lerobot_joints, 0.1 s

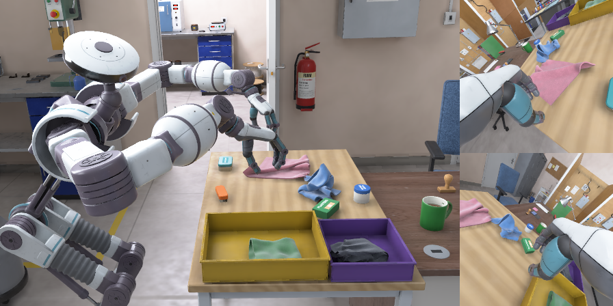R joints 144 64 -95 129 62 -64 59, 696 -185 195, 20 5 -98, 95 24 21, 42, tips 21 27 153, 30 89 155, 6 89 154. L joints 144 77 -105 109 102 -52 -12, 714 374 112, 3 -2 -100, -76 65 -4, 42, tips 21 -27 153, 30 -89 154, 6 -90 154. Torso joints 279. Base. Camera 621 -1490 757, -3 93 -37, 100 2 -3
{"right_j1.pos": 143.9, "right_j2.pos": 64.5, "right_j3.pos": -95.5, "right_j4.pos": 129.2, "right_j5.pos": 62.0, "right_j6.pos": -63.8, "right_j7.pos": 59.0, "right_grip.pos": 35, "right_thumb_x.pos": 20.9, "right_thumb_y.pos": 26.9, "right_thumb_z.pos": 153.2, "right_index_x.pos": 29.7, "right_index_y.pos": 89.3, "right_index_z.pos": 154.5, "right_middle_x.pos": 5.8, "right_middle_y.pos": 88.9, "right_middle_z.pos": 154.3, "left_j1.pos": 144.2, "left_j2.pos": 76.8, "left_j3.pos": -105.3, "left_j4.pos": 108.7, "left_j5.pos": 101.9, "left_j6.pos": -52.3, "left_j7.pos": -11.9, "left_grip.pos": 36, "left_thumb_x.pos": 21.5, "left_thumb_y.pos": -26.5, "left_thumb_z.pos": 153.4, "left_index_x.pos": 29.6, "left_index_y.pos": -89.1, "left_index_z.pos": 154.3, "left_middle_x.pos": 5.6, "left_middle_y.pos": -89.6, "left_middle_z.pos": 154.2, "t1.pos": 278.6, "forward.pos": 0.0, "left.pos": 0.0, "turn_left.pos": 0.0}

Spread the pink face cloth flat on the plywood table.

{"right_j1.pos": 143.9, "right_j2.pos": 64.5, "right_j3.pos": -95.5, "right_j4.pos": 129.2, "right_j5.pos": 62.0, "right_j6.pos": -63.7, "right_j7.pos": 59.0, "right_grip.pos": 35, "right_thumb_x.pos": 21.0, "right_thumb_y.pos": 26.7, "right_thumb_z.pos": 153.2, "right_index_x.pos": 29.7, "right_index_y.pos": 88.8, "right_index_z.pos": 154.5, "right_middle_x.pos": 5.8, "right_middle_y.pos": 89.0, "right_middle_z.pos": 154.3, "left_j1.pos": 143.6, "left_j2.pos": 76.3, "left_j3.pos": -105.2, "left_j4.pos": 108.5, "left_j5.pos": 102.3, "left_j6.pos": -51.9, "left_j7.pos": -12.8, "left_grip.pos": 36, "left_thumb_x.pos": 21.4, "left_thumb_y.pos": -26.3, "left_thumb_z.pos": 153.5, "left_index_x.pos": 29.6, "left_index_y.pos": -89.0, "left_index_z.pos": 154.3, "left_middle_x.pos": 5.7, "left_middle_y.pos": -90.1, "left_middle_z.pos": 153.8, "t1.pos": 278.6, "forward.pos": -0.1, "left.pos": 0.0, "turn_left.pos": 0.0}
